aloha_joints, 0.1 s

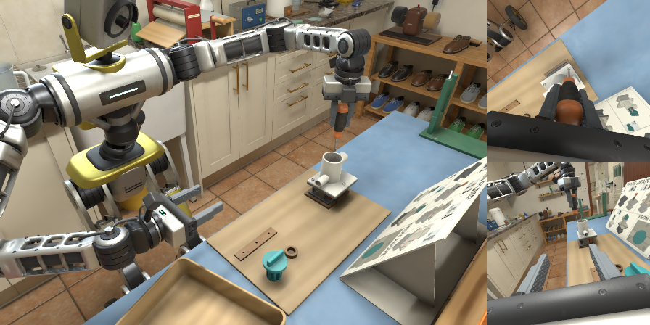R joints 48 45 -60 103 -39 41 -79, 422 -4 989, 0 100 -6, 100 0 1, 65. L joints 110 65 -99 80 97 -101 -31, 464 426 1026, 0 0 -100, 73 68 0, 29. Torso joints 380. Base. Camera 881 -318 1494, -59 55 -60, 69 73 -1
[1.925, 1.127, -1.735, 1.402, 1.690, -1.755, -0.544, 0.26, 0.830, 0.778, -1.040, 1.803, -0.682, 0.716, -1.386, 0.59, 0.380, 0.000, 0.000, 0.000]

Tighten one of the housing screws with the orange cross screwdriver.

[1.910, 1.134, -1.727, 1.412, 1.683, -1.744, -1.055, 0.17, 0.826, 0.775, -1.041, 1.799, -0.682, 0.718, -1.392, 0.59, 0.382, 0.000, 0.000, 0.000]
